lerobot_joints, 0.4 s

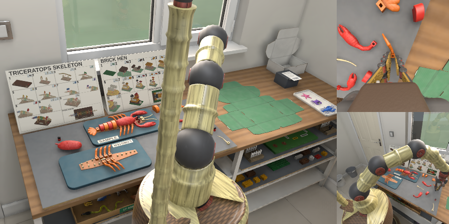R joints 54 46 22 67 0 45 -56, 448 -571 36, 0 0 -100, 5 -100 0, 12. Torso joints 208. Base. Camera -407 604 1000, 56 -61 -56, -69 -72 9
{"j1.pos": 53.8, "j2.pos": 45.6, "j3.pos": 22.2, "j4.pos": 67.4, "j5.pos": 0.0, "j6.pos": 44.5, "j7.pos": -56.4, "grip.pos": 9, "t1.pos": 207.8, "forward.pos": 0.0, "left.pos": 0.0, "turn_left.pos": 0.0}

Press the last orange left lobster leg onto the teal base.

{"j1.pos": 53.8, "j2.pos": 43.7, "j3.pos": 21.9, "j4.pos": 68.3, "j5.pos": 0.0, "j6.pos": 45.8, "j7.pos": -56.5, "grip.pos": 0, "t1.pos": 207.8, "forward.pos": 0.2, "left.pos": 0.1, "turn_left.pos": 0.0}
